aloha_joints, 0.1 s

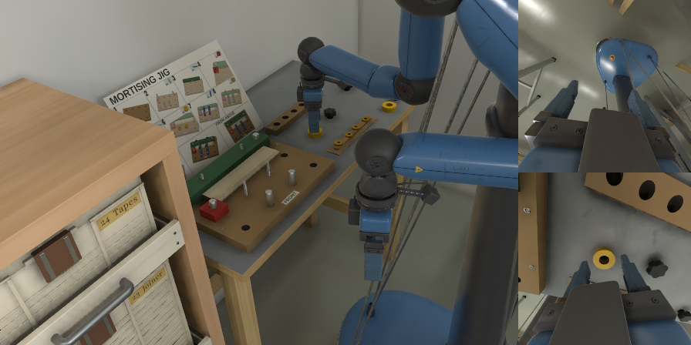R joints 33 -8 106 0 -98 -38, 337 -380 842, 0 0 -100, 9 -100 0, 58. L joints 0 -51 145 0 -94 0, 139 216 925, 0 0 -100, 0 -100 0, 94. Torso joints 756. Base. Camera 126 881 1596, 25 -77 -58, -97 -23 -11
[0.008, -0.897, 2.531, 0.000, -1.634, -0.008, 1.00, 0.572, -0.140, 1.857, 0.004, -1.719, -0.662, 0.62, 0.756, 0.000, 0.000, 0.000]

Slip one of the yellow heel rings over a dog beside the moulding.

[0.003, -0.897, 2.531, 0.000, -1.634, -0.003, 1.00, 0.570, -0.140, 1.859, 0.001, -1.718, -0.664, 0.62, 0.756, 0.000, 0.000, 0.000]
